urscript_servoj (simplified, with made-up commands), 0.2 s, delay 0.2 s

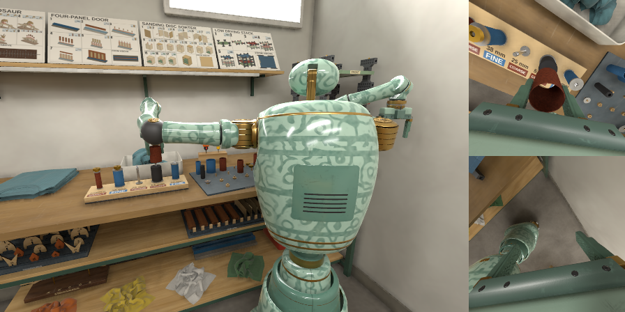R joints 111 -20 63 124 10 140 15, 319 -419 267, 0 0 -100, 0 -100 0, 110. L joints 95 106 -70 86 -137 132 -28, 287 668 187, 0 0 -100, 64 -77 0, 53. Torso joints 249. Base. Camera -737 209 445, 96 7 -26, 7 -100 -1
right: servoj([1.9342, -0.3512, 1.0968, 2.1701, 0.1804, 2.4507, 0.2633])
right: rq_move(0)
left: servoj([1.6619, 1.8517, -1.2157, 1.5065, -2.3934, 2.3006, -0.4852])
left: rq_move(131)
set_torso([0.249])
set_base([0.000, 0.000, 0.0000])

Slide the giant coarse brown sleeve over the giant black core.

left: servoj([1.6926, 1.8275, -1.3070, 1.4686, -2.3314, 2.1776, -0.4258])
left: rq_move(140)
set_base([0.000, 0.000, 0.0001])
